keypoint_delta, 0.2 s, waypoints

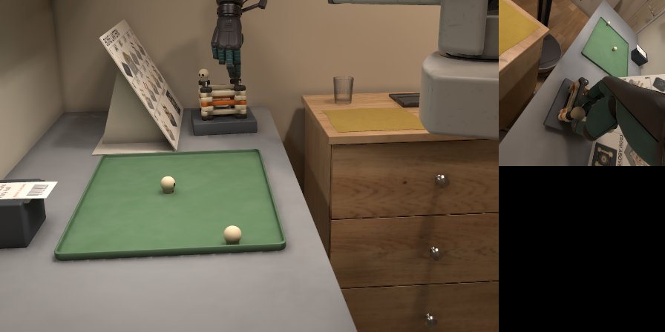R -43 291 1679, 2 97 24, -9 24 -97, 20, tips 14 28 122, 24 63 123, 6 64 123, -8 30 72, -16 31 63. Base. Camera 431, -1 31 95, 100 2 0

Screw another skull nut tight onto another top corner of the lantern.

R487500506537504470515496509t503515495i498492498m500493497r500499497l501499496 B500500500
